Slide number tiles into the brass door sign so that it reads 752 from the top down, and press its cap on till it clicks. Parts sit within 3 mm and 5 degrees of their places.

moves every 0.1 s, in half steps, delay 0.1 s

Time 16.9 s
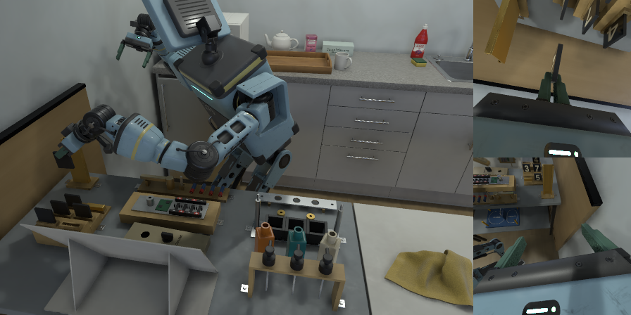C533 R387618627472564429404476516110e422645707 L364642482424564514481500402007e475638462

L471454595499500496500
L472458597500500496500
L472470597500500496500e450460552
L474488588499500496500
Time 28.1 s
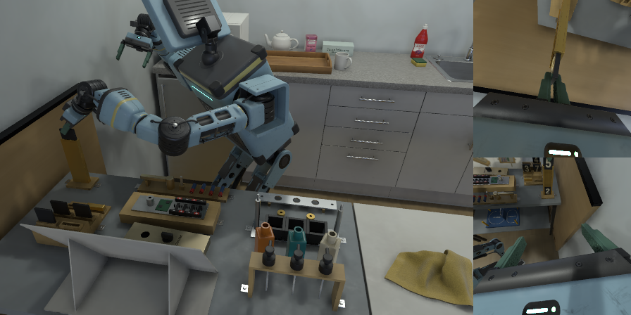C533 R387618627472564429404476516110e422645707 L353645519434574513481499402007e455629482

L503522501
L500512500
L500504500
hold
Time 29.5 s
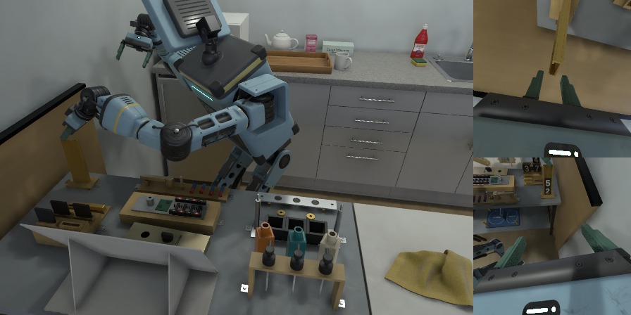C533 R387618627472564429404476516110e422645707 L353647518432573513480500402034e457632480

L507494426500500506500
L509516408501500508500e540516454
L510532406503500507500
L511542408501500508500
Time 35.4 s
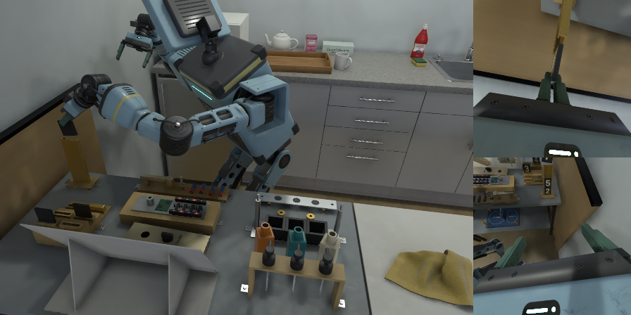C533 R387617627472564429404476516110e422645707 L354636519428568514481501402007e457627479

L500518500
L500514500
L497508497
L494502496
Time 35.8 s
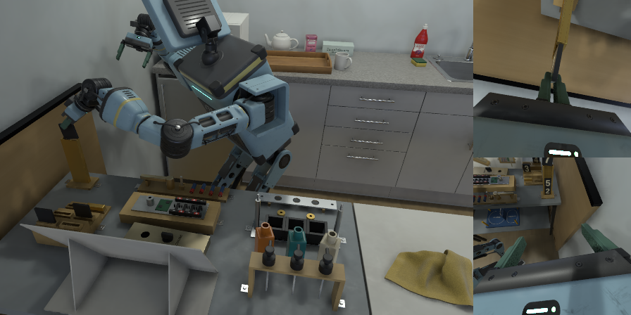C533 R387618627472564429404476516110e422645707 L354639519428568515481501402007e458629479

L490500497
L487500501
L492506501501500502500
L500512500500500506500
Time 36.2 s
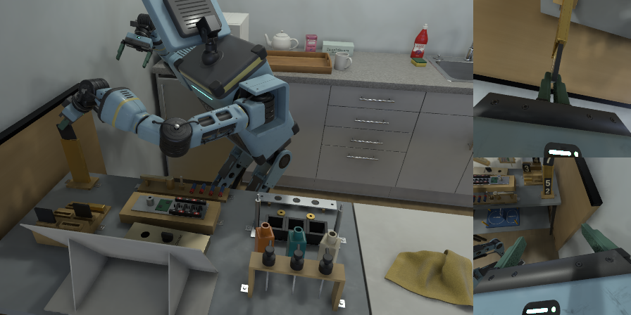C533 R387617627472564429404476516110e422645707 L352639519429568515481501402007e457629480

L504518499502500510500
L506520498503500514500
L506522500501500514500
L504526500501500513500
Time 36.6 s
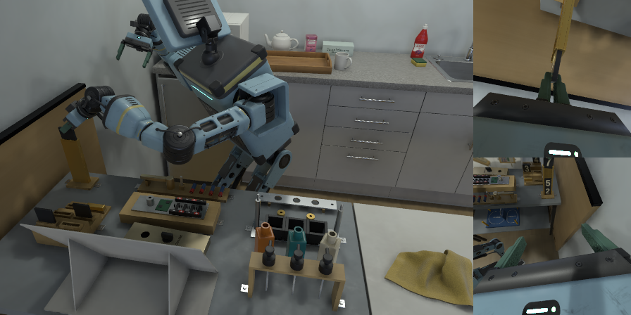C533 R387618627472564429404476516110e422645707 L353643519423562516481502402007e459634477

L503524501
L503520501
L501512502
hold
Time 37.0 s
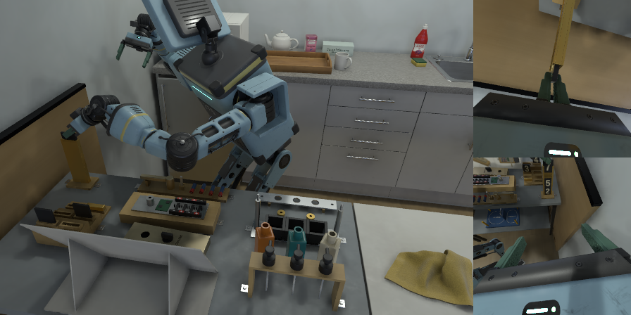C533 R387618627472564429404476516110e422645707 L353647519421559516481501402007e462639475

L500500500
hold
L500500500500500500525
hold
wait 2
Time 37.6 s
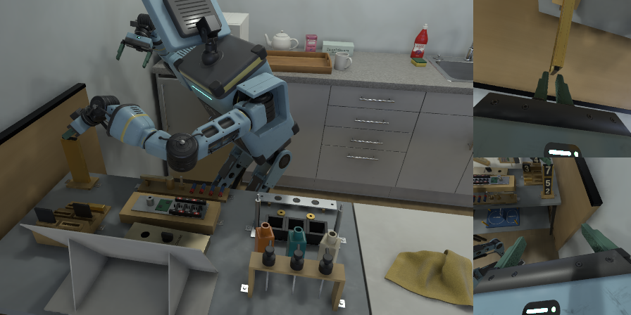C533 R387618627472564429404476516110e422645707 L353648519421559516481501402029e462640475

L501498497
L509486486
L520476468501500497500
L535484443500500494500e534486461
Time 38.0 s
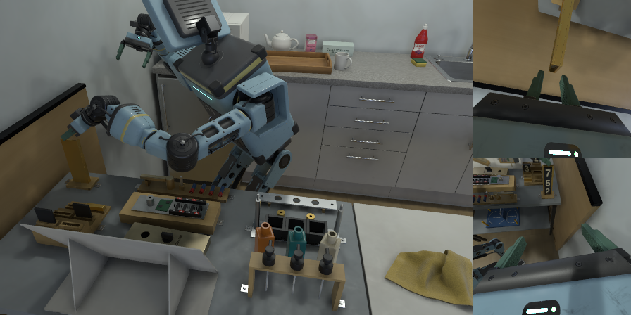C533 R387618627472564429404476516110e422645707 L354647518421559516481501402032e462639475

L547504423499500492500e549494450
L551534417498500490500e555510450
L548558425498500490500e555524459
L544574431497500488500e553530466
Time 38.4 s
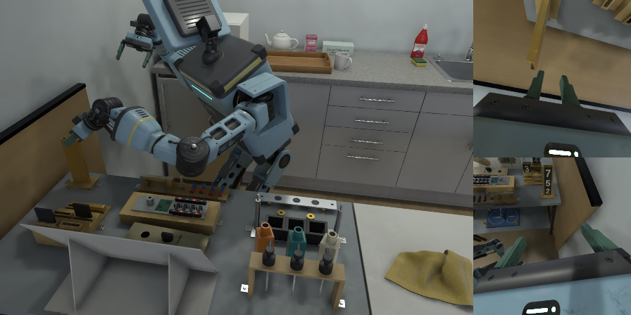C533 R387618627472564429404476516110e422645707 L363647503424563515481501402032e472638465

L541578436496500489500e547528473
L540584439497500488500e547528477
L540582439497500488500
L537582442497500488500
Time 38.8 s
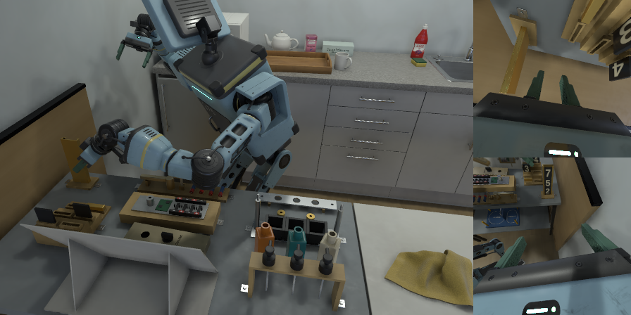C533 R387617627472564429404476516110e422645707 L372664488429570514481501402032e483645459

L535584447497500488500
L523574465496500491500
L512562482497500493500
L504538494
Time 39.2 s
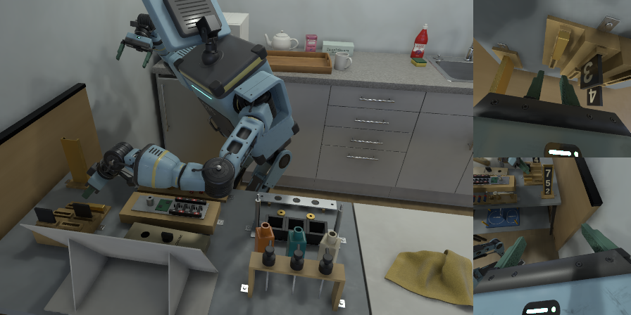C533 R387617627472564429404476516110e422645707 L380683477436576512481500402032e491652457

L500514500
L498502501
L500502500
hold
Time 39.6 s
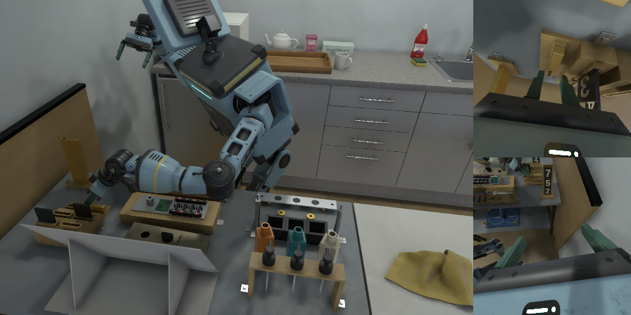C533 R387617627472564429404476516110e422645707 L380687476437576512481500402032e491652457

hold
hold
L501514502
L501528502502500499500
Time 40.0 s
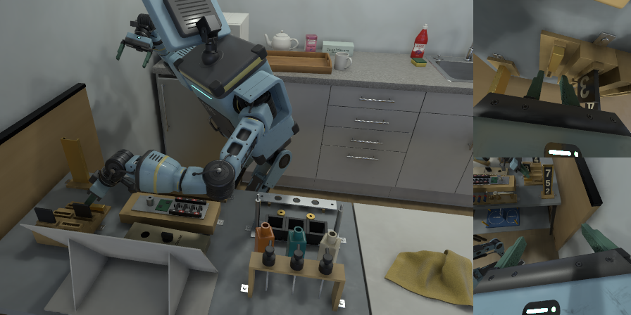C533 R387617627472564429404476516110e422644707 L380688477436576512481500402032e491653457

L501532502
L500526500
L500516500
hold
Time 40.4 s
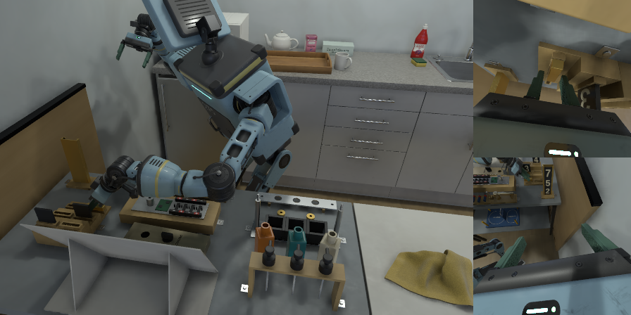C533 R387618627472564429404476516110e422645707 L380693477437576513481501402032e491655458

hold
hold
L500500500500500500468
hold
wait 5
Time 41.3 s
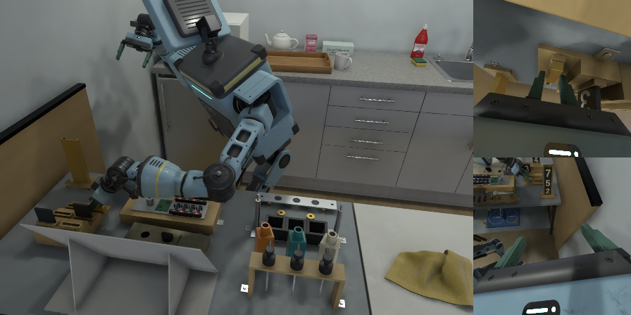C533 R387618627472564429404476516110e422645707 L380694477437576513481501402021e491656458

hold
L500486500
L500464500e497478493
L496438506e490466491
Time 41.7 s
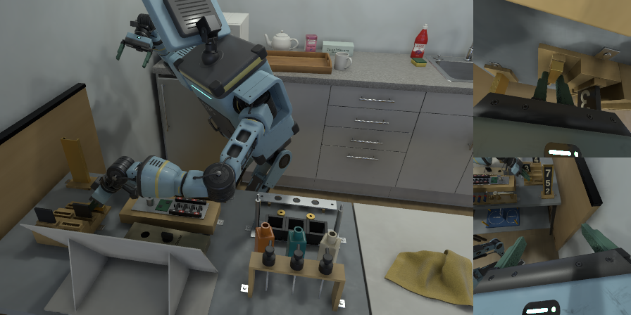C533 R387618627472564429404476516110e422645707 L380693477437577513481501402017e491655458

L490418517499500498500
L480408532499500496500
L471412546499500496500
L464418555500500494500
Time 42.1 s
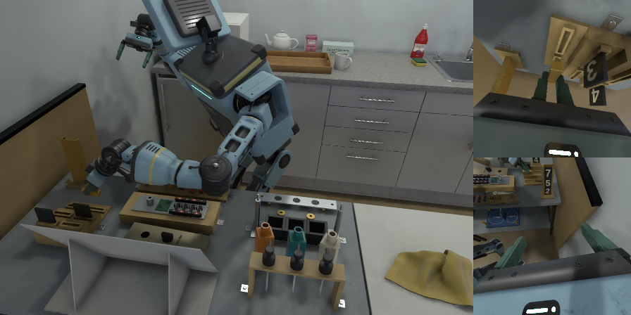C533 R387618627472564429404476516110e422645707 L378677480438577512481500402017e487647457

L462422560500500494500
L462422560499500496500e438444533
L462422560499500496500
L462422560500500494500
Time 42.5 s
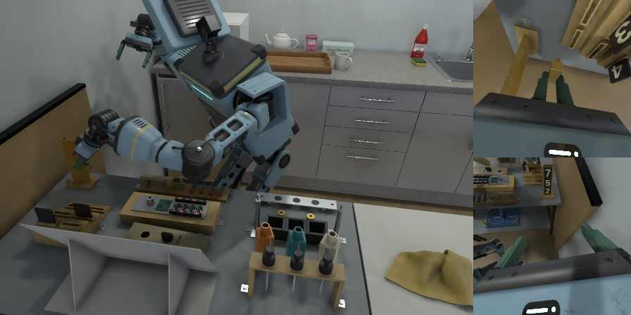C533 R387618627472564429404476516110e422645707 L369657495441580511481500402017e470634466

L462422562
L459430566499500496500
L454448570499500496500
L456474569499500496500
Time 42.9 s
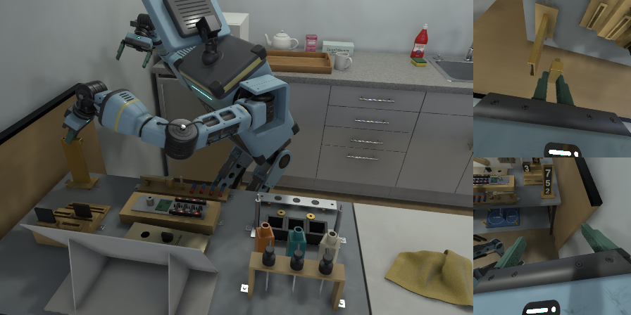C533 R387617627472564429404476516110e422645707 L362643507444582511481501402017e460625475

L467504552
L478518532
L492514512500500500500
L499506503
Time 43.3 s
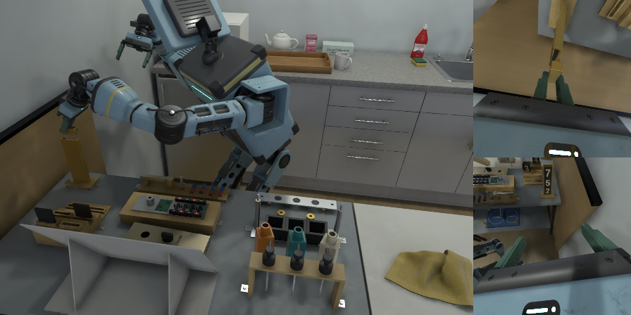C533 R387618627472564429404476516110e422645707 L354642519446583511481500402017e452622487

hold
hold
hold
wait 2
L500512500
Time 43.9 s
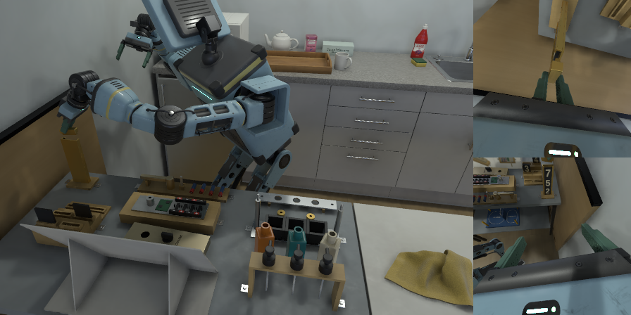C533 R387618627472564429404476516110e422645707 L354642519446584511481500402017e452622488

L500522500500498500500
L500522500
L499514498
L499508496
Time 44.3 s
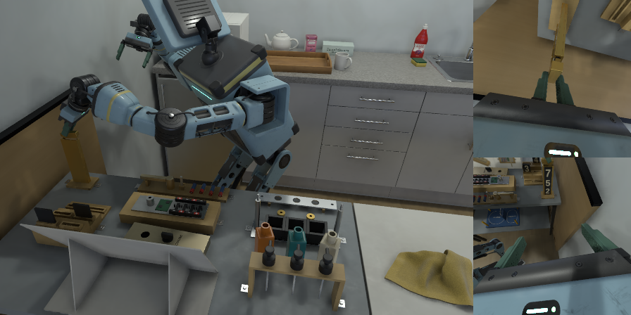C533 R387618627472564429404476516110e422645707 L354646519446584510482500402017e452624487

L496504495
L490500497
L485500500
L491502499500498504500
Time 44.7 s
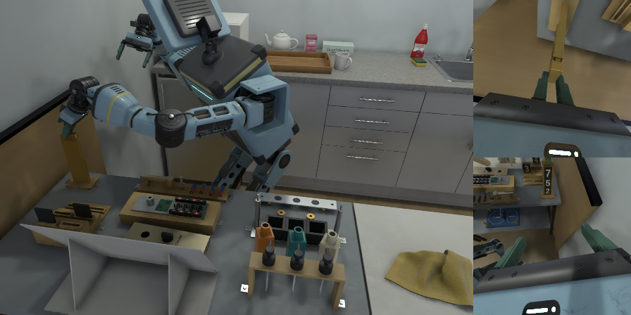C533 R387617627472564429404476516110e422645707 L353647519446584511481501402017e452625488

L497506499501500513500e511510478
L499508498502500516500
L501510497502500516500
L502510499502500510500
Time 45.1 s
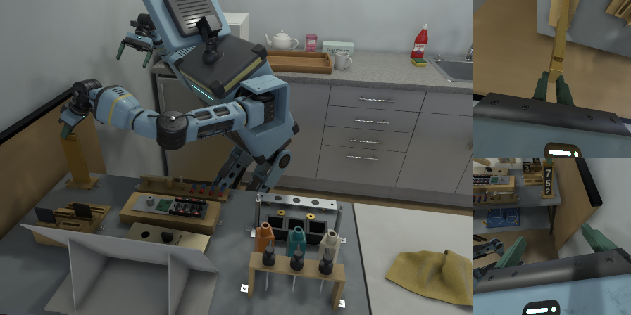C533 R388617627472564429404476516110e422644707 L352648519440580512482501402017e454626485

hold
hold
L500506500500500500513
hold
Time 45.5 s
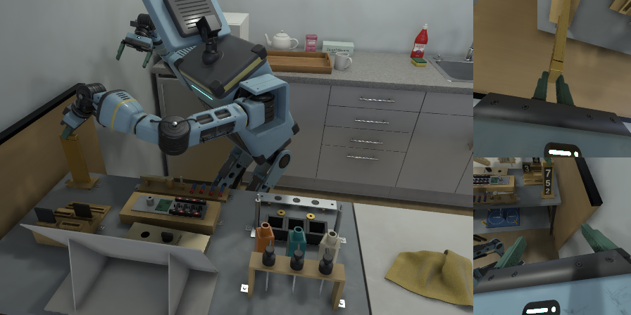C533 R387618627472564429404476516110e422645707 L353648519437576512482501402017e455629482

hold
hold
hold
L500492500
L502486499
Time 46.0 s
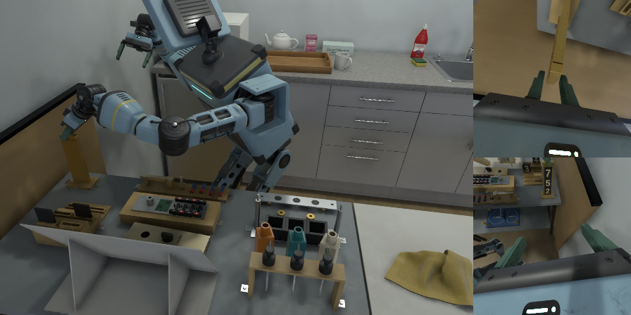C533 R387618627472564429404476516110e422645707 L353649519437576512482501402030e455629482

L503480501
L503478501
L502482499
L502490499
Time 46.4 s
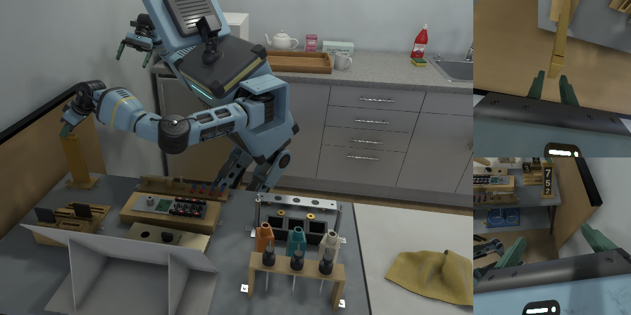C533 R387617627472564429404476516110e422644707 L353645519437576512482501402030e455627482

hold
hold
hold
L500502500500500500470
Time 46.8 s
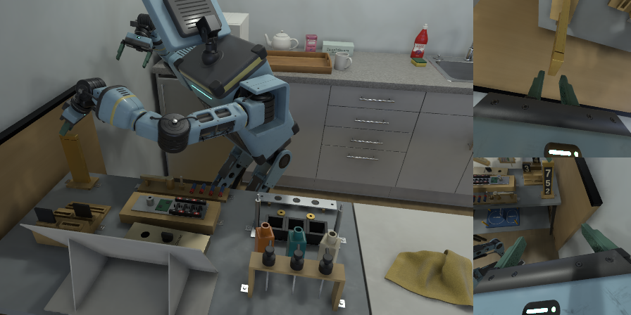C533 R387618627472564429404476516110e422645707 L353644519437576512482501402030e455626482

L500504500
L500504500
L500504500
L500506500
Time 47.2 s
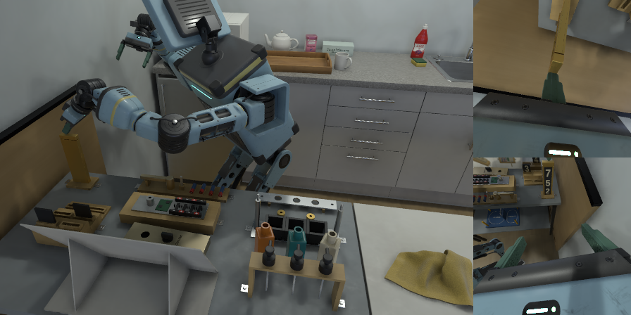C533 R387618627472564429404476516110e422645707 L353644519437576512482501402000e455627482

L500508500
L500512500
L500518500
L499526498
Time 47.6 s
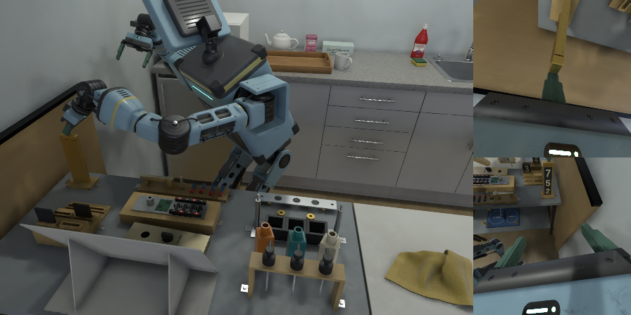C533 R387617627472564429404476516110e422644707 L353645519436576512481500402000e456628482

L499534498
L499540498
L499542498
L497542499
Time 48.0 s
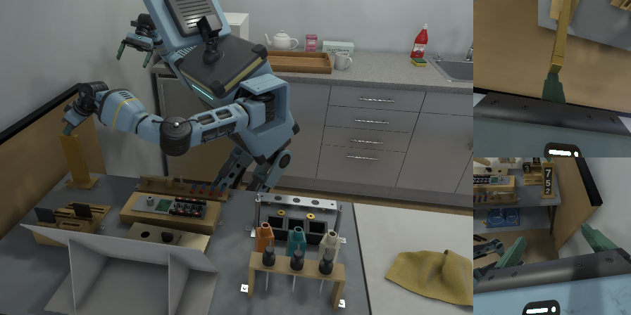C533 R388617627472564429404476516110e422645707 L353645519434574513481500402000e456629481

L497540499
L497532499
L497524499
L497514499
L497504499
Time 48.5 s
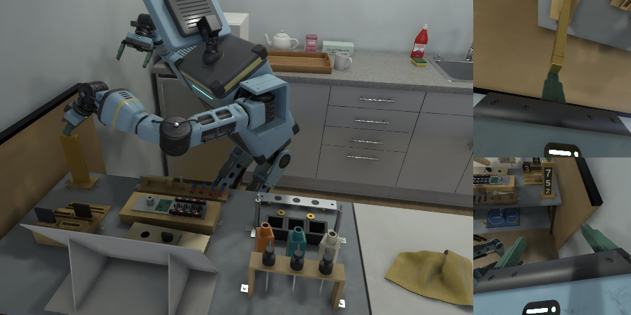C533 R388618627472564429404476516110e422645707 L353645519435575513481500402000e456629481

L497496499
L497490499
L500490500
hold
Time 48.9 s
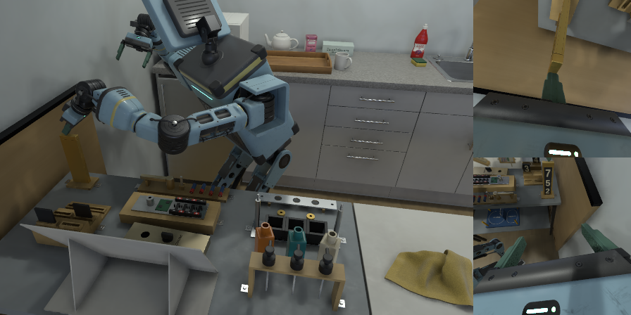C533 R387618627472564429404476516110e422645707 L353644518437576513482501402000e455627483

hold
L500500500
L503498501500500500540
L511488506500500500540e505488491
L524474512500500500540
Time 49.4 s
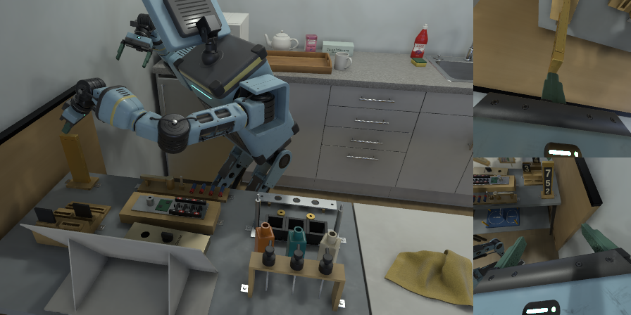C533 R387617627472564429404476516110e422644707 L353644519437576513482501402000e455627482

L538458519500500500540
L546450525500500500540
L549446526500500500528
L546450525
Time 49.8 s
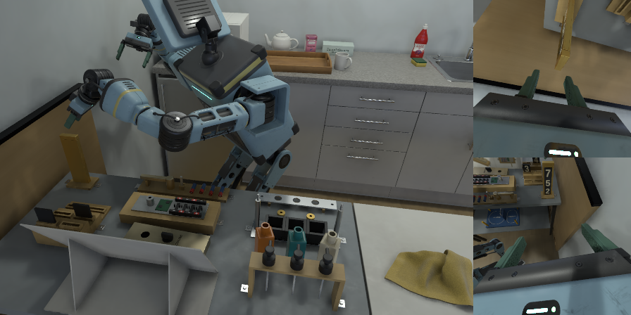C533 R387617627472564429404476516110e422645707 L361635523436576512482500402056e458623479

L535464518
L524476512
L511488506
L503496503
